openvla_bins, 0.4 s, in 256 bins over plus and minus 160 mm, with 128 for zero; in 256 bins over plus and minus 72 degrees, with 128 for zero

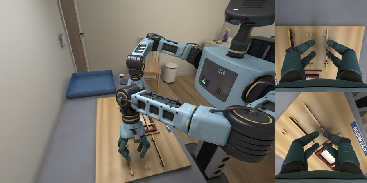R -6 38 760, 3 80 60, 92 22 -33, 9, tips 19 -13 131, 19 13 131, -19 13 131, -19 -13 131. L -12 227 496, 7 96 26, -97 13 -20, 30, tips 19 23 131, 19 -23 131, -19 -23 131, -19 23 131. Base. Camera 518, 2 -84 -55

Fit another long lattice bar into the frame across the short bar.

108 97 174 116 90 104 21 128 128 128 128 128 128 128 128 128 128 128 128 128 127 129 128 128 128 68 128 128 128 128 128 128 128 128 128 128 128 128 128 128 128
